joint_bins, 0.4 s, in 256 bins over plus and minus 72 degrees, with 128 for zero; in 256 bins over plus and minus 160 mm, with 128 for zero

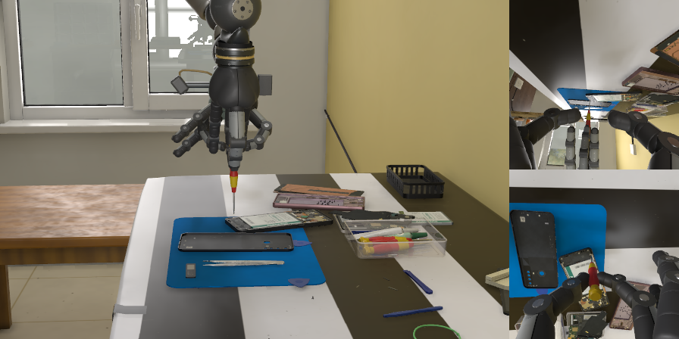R joints 82 -1 -106 105 -72 -12 99, 340 90 807, -2 7 -100, -10 99 7, 6, tips 0 -13 144, 23 78 145, 0 10 146, -23 78 145. L joints 75 80 -119 112 -29 24 -63, 348 263 786, 0 -71 -70, 100 0 0, 29, tips 0 25 129, 23 -102 129, 0 -22 131, -23 -103 129. Torso joints 727. Base. Camera 307 -1061 1051, 6 97 -22, 100 -6 0

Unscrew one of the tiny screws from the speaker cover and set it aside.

127 125 128 130 123 121 216 0 128 128 128 128 128 128 128 128 128 128 128 128 128 128 128 128 128 128 128 59 128 128 128 128 128 128 128 128 128 128 128 128 129 128 128 128
